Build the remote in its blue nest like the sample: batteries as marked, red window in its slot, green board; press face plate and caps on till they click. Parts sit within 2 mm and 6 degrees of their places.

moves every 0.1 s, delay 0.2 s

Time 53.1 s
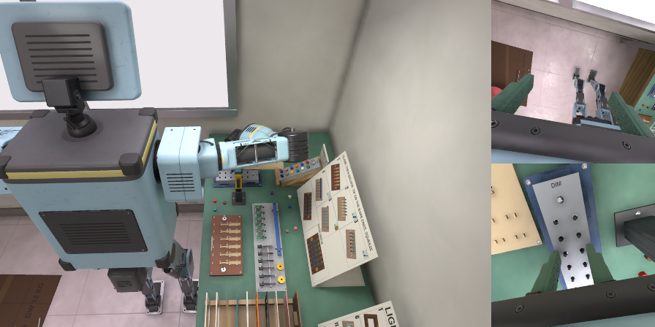C550 R491773466501600501503501400038e538677421 L325667495500600500600500504110e288608428

R533492507
R543498502
R546500493
R543500481
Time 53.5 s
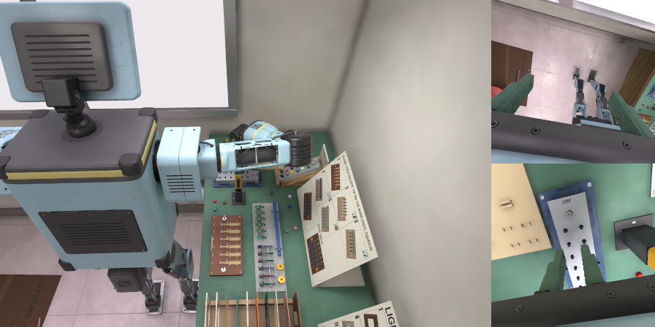C550 R501767468501600501503501400024e541674412 L325667495500600500600500504110e288608428

R538500470
R535502464499500500500e500495458
R532505464
R526510470
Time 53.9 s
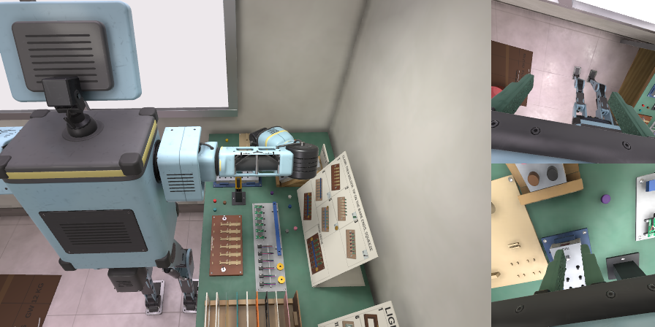C550 R519767458501600501503501400024e542671395 L325667495500600500600500504110e288608428

R520515475
R512516485
R505514494
R501508499
